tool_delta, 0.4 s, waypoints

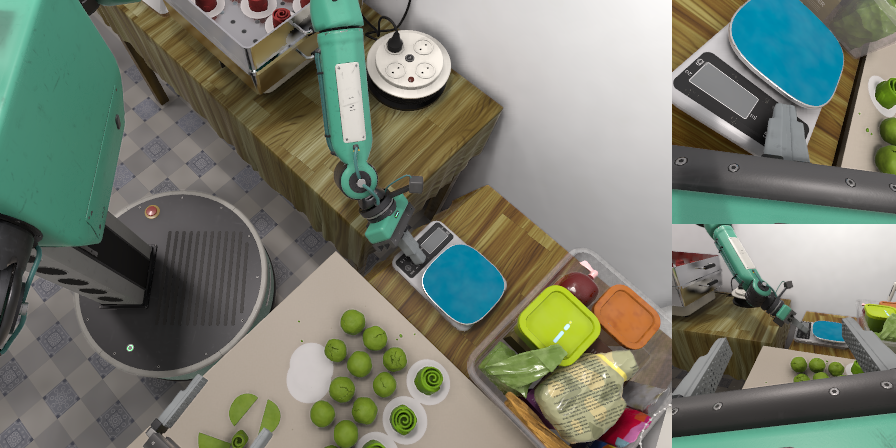R -142 659 -7, 58 7 82, 81 -23 -55, 110. L 160 881 273, 61 57 -55, -41 -36 -84, 0. Camera 906, 0 93 36, 100 0 0

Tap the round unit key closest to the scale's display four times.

R501500501500500500500 L504501497501498500501
